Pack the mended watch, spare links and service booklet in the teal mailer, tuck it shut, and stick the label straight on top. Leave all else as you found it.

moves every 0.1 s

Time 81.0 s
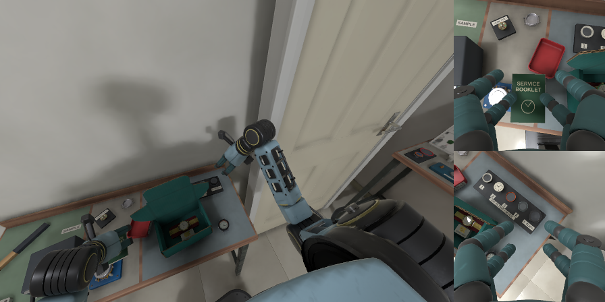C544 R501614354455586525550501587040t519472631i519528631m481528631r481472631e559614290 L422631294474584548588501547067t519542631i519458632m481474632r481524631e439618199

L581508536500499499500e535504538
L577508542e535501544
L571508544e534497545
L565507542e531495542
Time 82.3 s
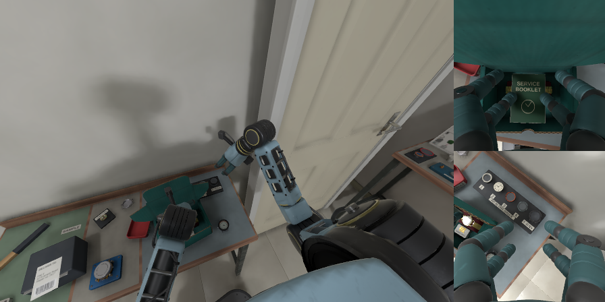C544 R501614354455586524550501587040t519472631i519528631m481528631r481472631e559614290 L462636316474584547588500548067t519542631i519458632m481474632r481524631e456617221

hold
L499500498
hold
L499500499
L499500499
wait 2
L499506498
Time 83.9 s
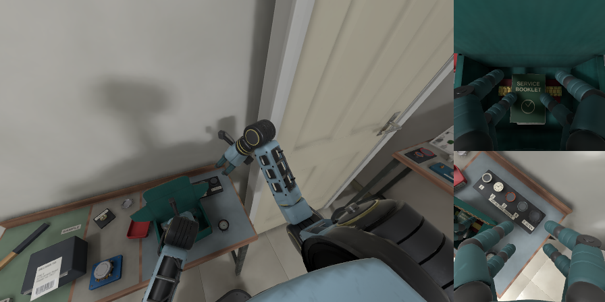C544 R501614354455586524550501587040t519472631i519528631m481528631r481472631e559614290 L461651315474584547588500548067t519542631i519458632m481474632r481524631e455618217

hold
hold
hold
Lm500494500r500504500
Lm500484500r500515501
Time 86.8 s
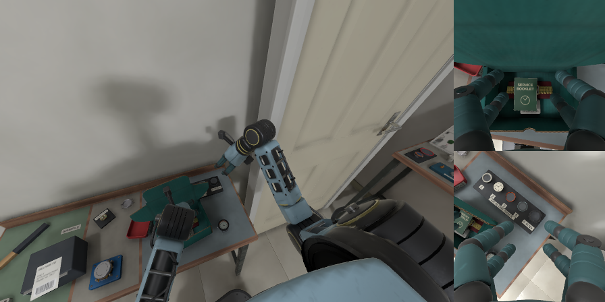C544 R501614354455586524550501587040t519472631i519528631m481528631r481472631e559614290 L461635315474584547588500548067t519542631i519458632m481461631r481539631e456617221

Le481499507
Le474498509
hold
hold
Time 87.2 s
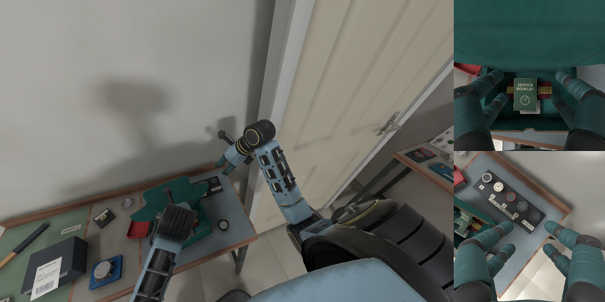C544 R501614354455586524550501587040t519472631i519528631m481528631r481472631e559614290 L461635315474584547588500548067t519542631i519458632m481461631r481539631e450617223

hold
hold
hold
B494497502
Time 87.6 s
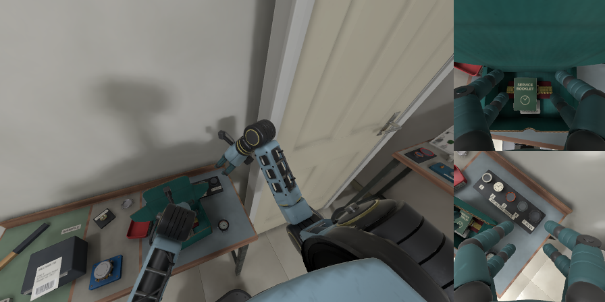C544 R501614354455586524550501587040t519472631i519528631m481528631r481472631e559614290 L461635315474584547588500548067t519542631i519458632m481461631r481539631e449617223

B482491505
B467484510
B456479513
B450476514
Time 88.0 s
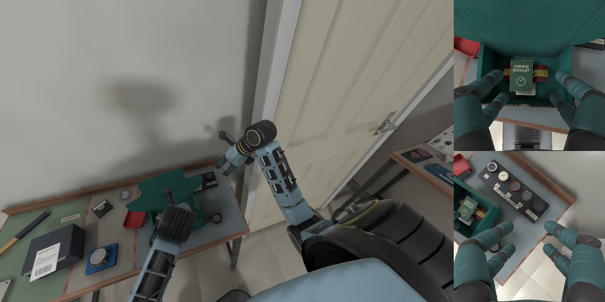C545 R502614353456586524550501587040t519472631i519528631m481528631r481472631e561614288 L462635314474584547588500548067t519542631i519458632m481461631r481539631e451616221

B451476513
B458479512
B470486509
B486493505
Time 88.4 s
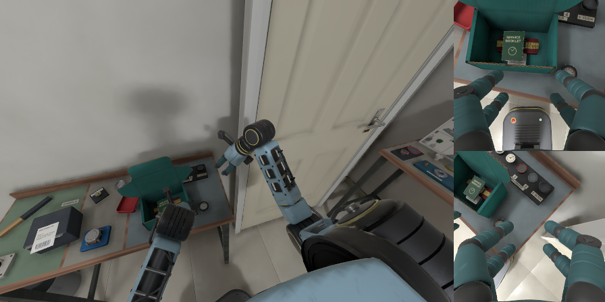C544 R500614354455586525550501587040t519472631i519528631m481528631r481472631e556614292 L460635316473584547588501548067t519542631i519458632m481461631r481539631e446617225

hold
hold
hold
hold
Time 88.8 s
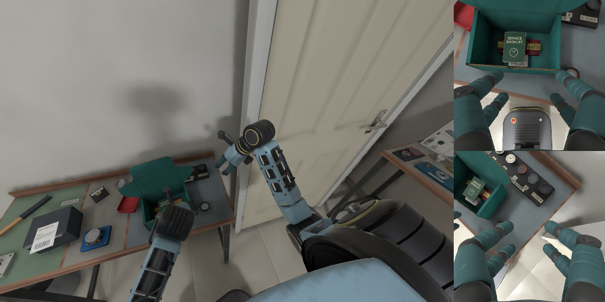C545 R501614354456586524550501587040t519472631i519528631m481528631r481472631e560614289 L461635315474584547588500548067t519542631i519458632m481461631r481539631e450616222

hold
hold
hold
hold
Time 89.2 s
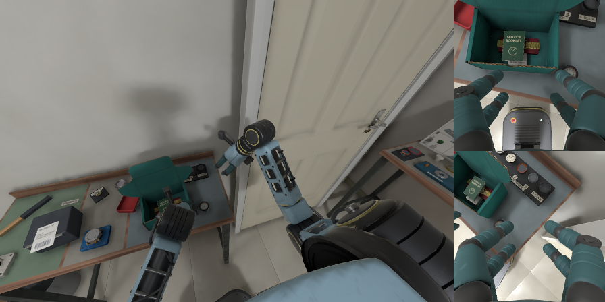C544 R501614354455586524550501587040t519472631i519528631m481528631r481472631e559614290 L461635315474584547588500548067t519542631i519458632m481461631r481539631e449617223

hold
hold
hold
R496499499500497500500t500505500i500494500m500495500r500505500 L492495499500506500500t500491500i500508500m500509500r500491500
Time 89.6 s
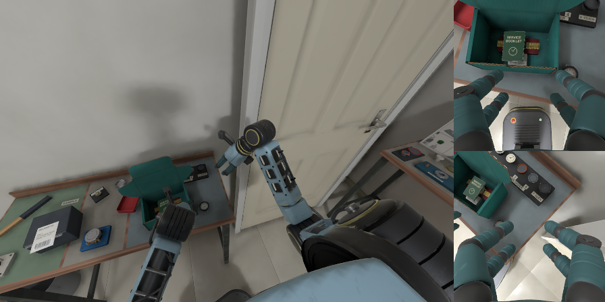C544 R501614354455586524550501587040t519472631i519528631m481528631r481472631e559614290 L461635315474584547588500548067t519542631i519458632m481462631r481539631e449617223

R491499501500494499500 L483491500499513500500t500488500i500511500m500512500r500488500
R483499503500488498500m500495500r500505500 L468485501498524501500t500488500i500511500m500512500r500488500
R477499504500483498500t500501500m500498500r500502500 L458479502497533501500t500488500i500512500m500512500r500488500
R471498506501478498500t500507498i500488496m500488497r500512497 L450474503497539501500t500492500i500512500m500506500r500495500
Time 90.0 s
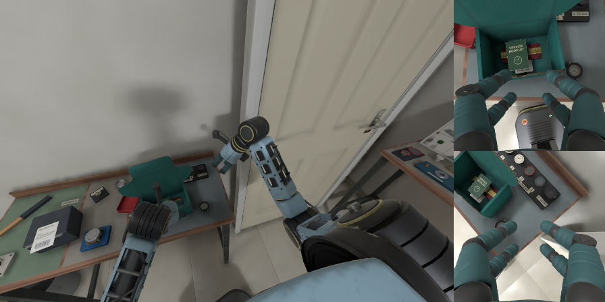C544 R496614355454587518538500593029t519477631i519522631m481523631r481477631e557612294 L452631316486585550597502524039t519527631i519471632m481475632r481525631e442616222

R467498506501475498500t500502500i500499500m500498500r500502500e490483531 L447472504497542501500t500494500i500506500m500505500r500495500e444485505
R465497507501473497500t500507499i500489497m500489497r500511497e492479536 L446472506497543501500t500496500i500506500r500497500
R465498508500472497500t500499501i500504501m500503501r500497501e488476536 L446473508496543501500t500494498i500509497m500510497r500490497
R465498508500472497500i500504501 L447475512496543501500t500499499i500503499m500502499r500499499
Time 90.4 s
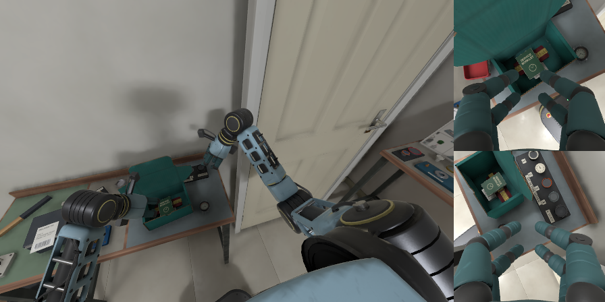C544 R485614357454588505510499600018t519481630i519516630m481516630r481483630e554606304 L436623318508588548598503478024t519520631i519480631m481481631r481519630e425611224

R465498508500472498500t500497501 L448477516496543501500t500499500m500499500r500500501
R464498508501472498500 L449480520497544501500t500501501m500497501r500503501
R464497507501473498500 L449482524497544500500
R466497507501474498500 L450484527497543500500m500499500
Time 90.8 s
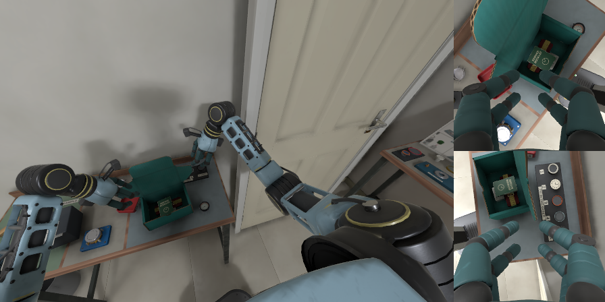C545 R476614359456590493483499598025t519479631i519521631m481520631r481479631e546599313 L422618324525590537580503440025t519521631i519480631m481480631r481521631e413600233

R469498506501476498500 L452486529497541500500
R475498505500481498500 L459488525498535501500
R482498503500486499500 L469491519499528501500
R490498501 L482494511500518501500
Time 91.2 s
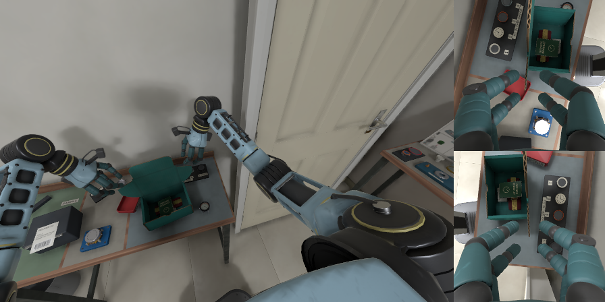C545 R467613361461591482459500591025t519479631i519521631m481520631r481479631e538590317 L408614332538590520548500412025t519521631i519479631m481479631r481521631e409583248

R496498499501496500500 L492497504
hold
hold
hold
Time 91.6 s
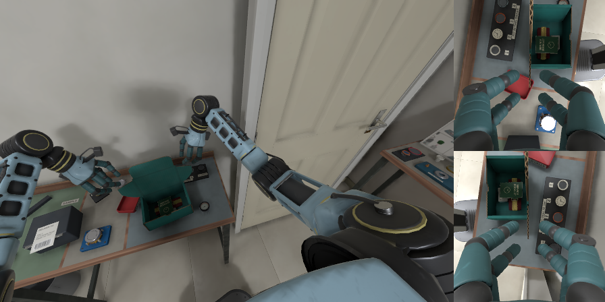C545 R466613361462591482457500590025t519479631i519521631m481520631r481479631e536589318 L406613333538590518543500410025t519521631i519479631m481479631r481521631e409578251

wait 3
L502499498
hold
L502499498
hold
hold
R498506497t500505500i500495500m500496500r500505500 L504506500t500495500i500504500m500504500r500495500
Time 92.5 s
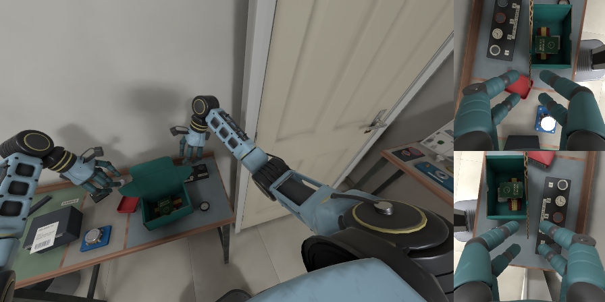C545 R466613361462591482457500591025t519479631i519521631m481520631r481479631e536589318 L407613333538590518543500410025t519521631i519479631m481479631r481521631e409578251

R496513495 L506513501
R492521493t500505500m500496500 L509521503499501501500t500495500m500504500
R490525493t500505500i500495500m500496500r500505500 L511525504t500495500i500504500m500504500r500495500
R490525493t500505500i500495500m500496500r500505500 L512525504t500495500i500504500m500504500r500495500
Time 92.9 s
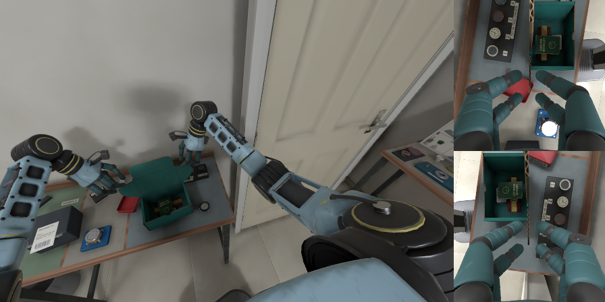C545 R464618360462591482457500591015t519485631i519516631m481516631r481484631e536591317 L409619334538591518542500409015t519515631i519483631m481483631r481516631e411580252

R491523494t500505500m500496500r500505500 L510522503500500500500t500495500m500504500
R494515495t500505500i500495500m500496500r500505500 L508515501t500495500i500504500m500504500r500495500
R497508497500500500500t500505500i500495500m500496500r500505500 Lt500495500i500504500m500504500r500495500
Rt500505500i500495500m500496500r500505500 Lt500495500i500504500m500504500r500495500
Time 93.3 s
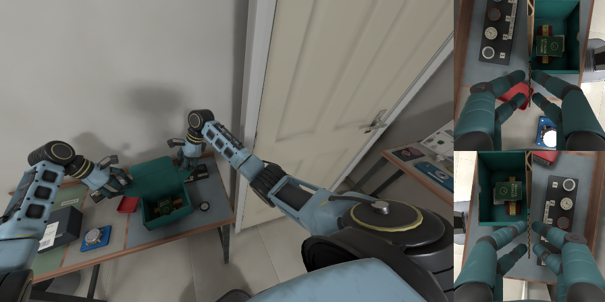C545 R461624359462591482457500591005t519490631i519511631m481512631r481489631e535592315 L411624335538591517542500409006t519510631i519487631m481487631r481511631e413581252

Rt500505500i500495500m500496500r500505500 Lt500495500i500504500m500504500r500495500
Rt500500499i500501500m500496500r500505500 Li500504500m500504500r500495500
Rt500501499i500498499m500499500r500501500 Lt500499499i500499500m500501500r500498500
Rt500505498i500492497m500494498r500506497 Lt500495497i500506497m500506497r500495497
Rt500510496i500485493m500488494r500512493 Lt500491495i500512494m500512494r500489494
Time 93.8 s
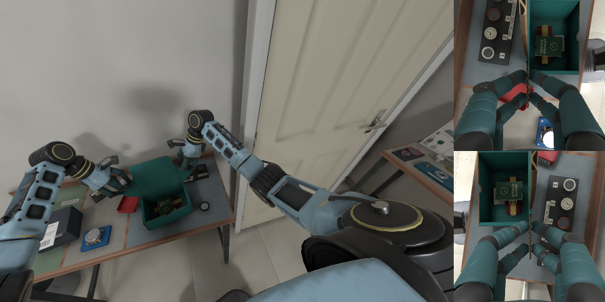C545 R461625359462591482457500590001t519493631i519510631m481509631r481493632e534592315 L411625335538591517542500409001t519506631i519489631m481490631r481507631e413581252

Rt500512495i500482491m500484492r500516491 Lt500489495i500517492m500516492r500485492
Rr500515492 Li500515493r500486493
Rt500510495
Li500515493r500487493
Ri500483492 L500498498
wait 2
R502499497500506500500 L501498497500494500500
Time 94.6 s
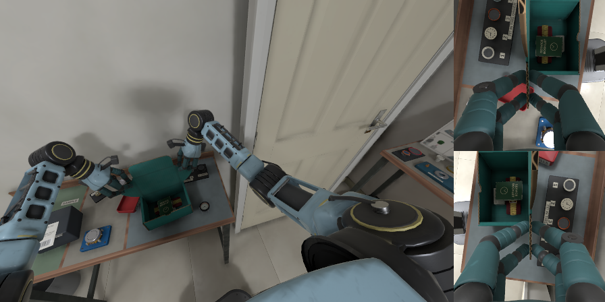C545 R461625359462591482457500591000t519495631i519508631m481508631r481494631e535592315 L411625335538591517542500409000t519505631i519491630m481491630r481505630e413581252

R503499495499513500500 L502498495499487500500
R504499492498522500500 L504499492499478499500
R504499490498528500500 L506499490498472499500
R503499489497533500500 L507499489498467498500
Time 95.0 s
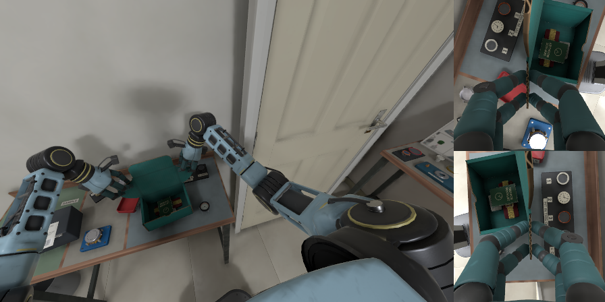C545 R462625357459590490479502598000t519494631i519508631m481508631r481494630e537597312 L412625334534591524562498421000t519505631i519491630m481491630r481505630e412587247

R502499488497534500500 L508499490498465498500
R501499488497535500500 L509499491499464498500
R500499488497536500500 L510499492499464498500
R499499488497536501500 L511499493499464497500
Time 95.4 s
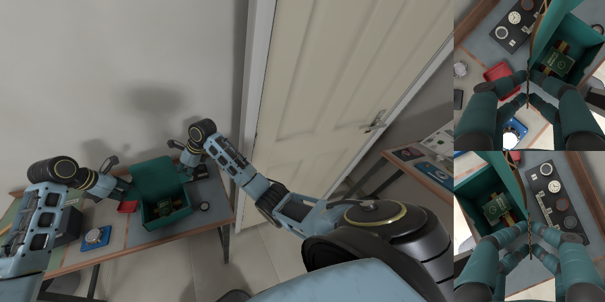C545 R462625354458591503517505598000t519493631i519507631m481508631r481495630e538603306 L415624332524591534587496450000t519505631i519491630m481491630r481505630e413595241

R498500488497536501500 L511500494499464497500
R497500488497536502500i500486493r500513494 L511500496500464497500
R496500488498536502500 L512500496501464497500
R495500488499536504500 L512500496502464497500
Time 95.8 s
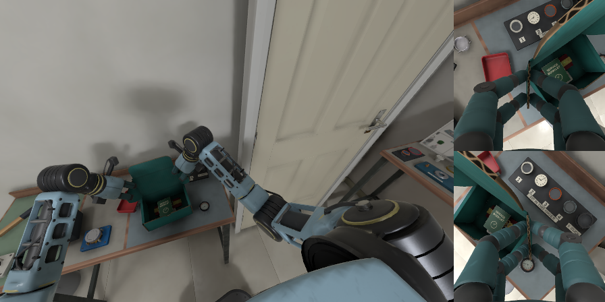C545 R460625351460590517553508585000t518493631i519507631m481508631r481495630e537607299 L418625331512590541599493487000t519505631i519492630m481491630r481505630e417601237

R495501488501535505500 L513500496504465498500
R495501487503535506500 L514501496507465498500
R496503486505534508500 L514502495510466499500i500513494r500488494e520519484
R498506483510531511500 L515506491515469501500e521522473
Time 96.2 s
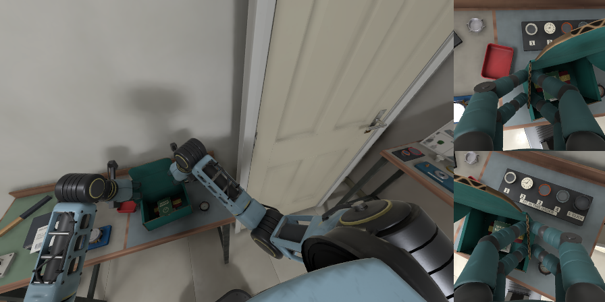C545 R459625347464587534580510560000t518493631i519507631m481508631r481494631e535611291 L421625330496587549597491523000t519506631i519492630m481491630r481505630e423606233

R501509481516526514500e520518461 L515509487520474503500
R504513479522519516500e535519457 L514513483526482506500
R507516478526512517500e547517457 L513516481530489509500
R509520478530505517500 L511519480532495512500
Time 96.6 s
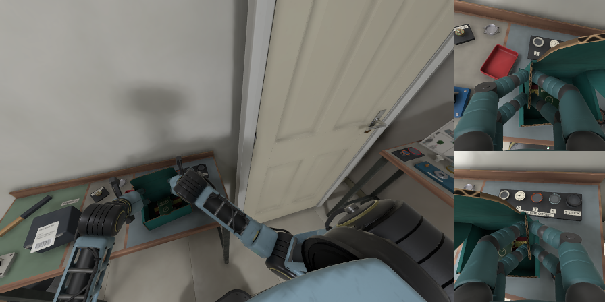C544 R459629342461570560589512544000t518492631i519506631m481508631r481494631e543617279 L425629326479570568591488539000t518507631i519493630m481491630r481505630e429614219

R509522480531501516500 L510521480532499514500
R508521483528497512500 L508520483527502514500t500488494i500511495
R507518486523495508500 L506517486521504513500
R505512491515495505500 L504512491513504509500e507500474
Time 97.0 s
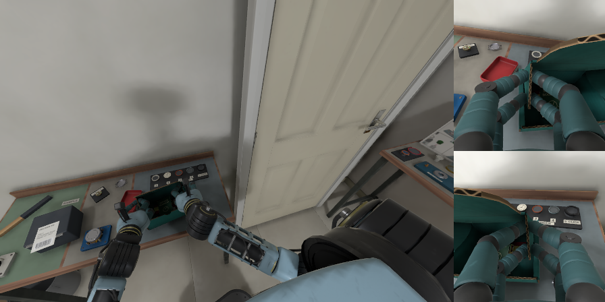C544 R461634338453545576587509549000t518492631i519506631m481508630r481494631e556619268 L427634322472545585593491535000t518506631i519492630m481491630r481505630e435617200

R503508495
R501504498504498501500
hold
hold
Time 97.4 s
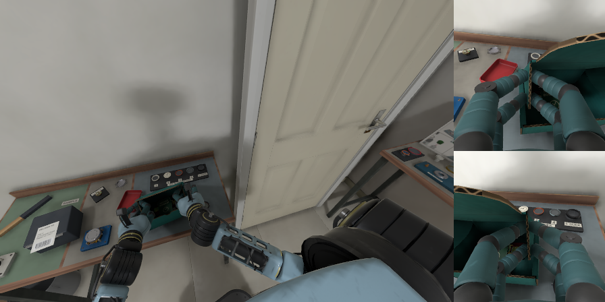C544 R462635337450540577585508551000t518493631i519506631m481508630r481494631e560619266 L427635321472541587594493533000t518506631i519492630m481491630r481505630e436617197

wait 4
L501500500
hold
hold
hold
Lt500494497i500506497m500507497r500494497
Lt500501500i500501500m500499500r500499500
Lt500502500i500498500m500498500r500502500
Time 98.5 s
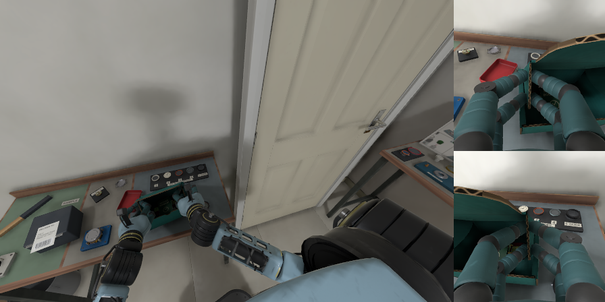C544 R462636337450540577585507551000t518493631i519507631m481508630r481494631e560619266 L427636321472541587594493533000t518506631i519492630m481491630r481506630e436617197

Lt500504500i500496500m500496500r500504500
Lt500512500i500489500m500490500r500512500
Lt500513500i500486500m500487500r500513500
Lt500509500i500492500m500490500
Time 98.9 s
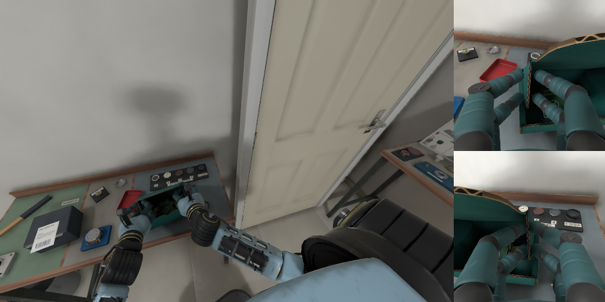C544 R462636337450540577585508551000t518493631i519507631m481508630r481494631e560619266 L427636321472541587594492533018t518517631i519483631m481482631r481514631e436617197

Li500497500m500498500
hold
hold
Lr500500501
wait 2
L503496492
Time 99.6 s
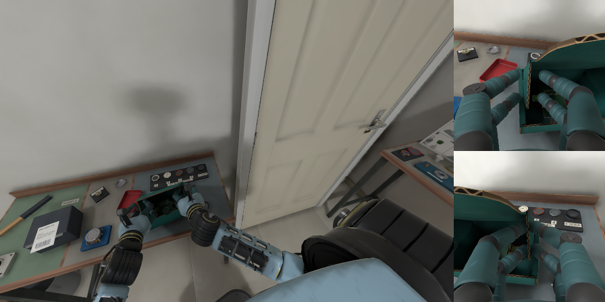C544 R462636337450540577585508551000t518493631i519507631m481508630r481494631e560619266 L427636321472541587594492533024t518520631i519480631m481480631r481520631e436617197

L505493484501501502500
L509493473504505508500
L511496466508510516500
Rt500512494i500487494m500485492r500514493 L513502466512515524500
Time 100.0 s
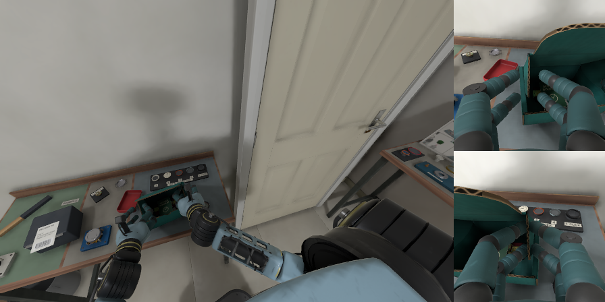C544 R462636337450540577585508551000t518493631i519507631m481508630r481494631e560619266 L429634315473536589596498529024t518520631i519480631m481480631r481520631e436616189

L514506468513519529500
L517506474511521533500
L521501479507522535500
L527489490500519536500e471489489
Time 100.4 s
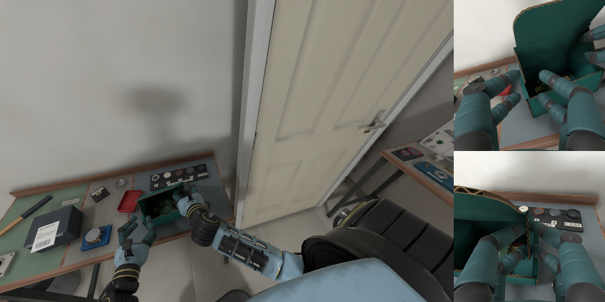C544 R462636338450540577585507551000t518493631i519507631m481508630r481494631e560619266 L434634307484517597596527511024t518520631i519480631m481480631r481520631e442613178

L531475500493516536500e433486508
L533463510485510534500
L535458516478506533500
L537456519473505531500
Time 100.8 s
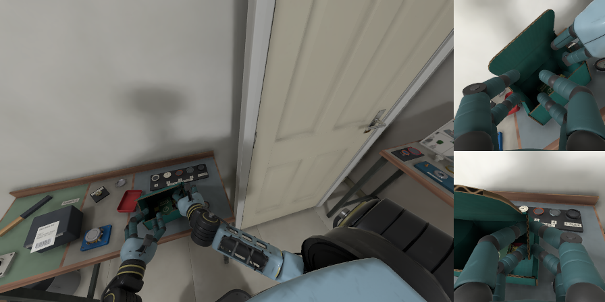C544 R462635338450540577585507551000t518493631i519507631m481508630r481494631e560619266 L442626308490520597582557496024t518520631i519480631m481480631r481520631e423610184

L537455519470506530500
L529458517468512526500
L516462514468518522500
L499471510468524514500
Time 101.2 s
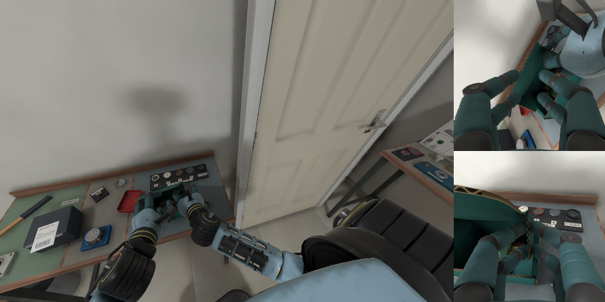C544 R462635337450540577585508551000t518493631i519507631m481508630r481494631e559619266 L452612315487549586557575466024t518520631i519480631m481480631r481520631e417611209

L487479506469526508500
L481490507473525503500
L483500510479520500500
L489509514487513499500
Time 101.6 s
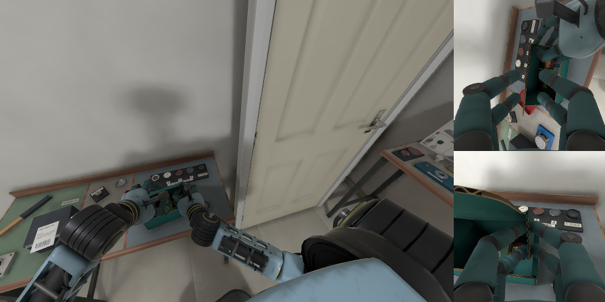C544 R462635337450540577585507551000t518493631i519507631m481508630r481494631e560619266 L449608316501571571540564435024t518520631i519480631m481480631r481520631e410603222

L495514514492507499500
L501514506491503496500
L504512497486500494500
L505507492480500491500
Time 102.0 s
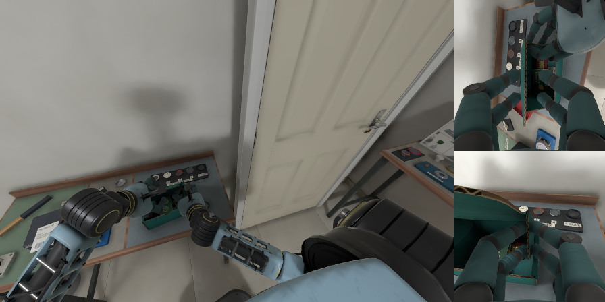C544 R462635337450540577585507551000t518493631i519507631m481508630r481494631e560619266 L448613319510580560536553423024t518520631i519480631m481480631r481520631e410602226

L505504491477500489500
L504502493475500488500
L503501495474500488500
L502500497474500488500e506486529
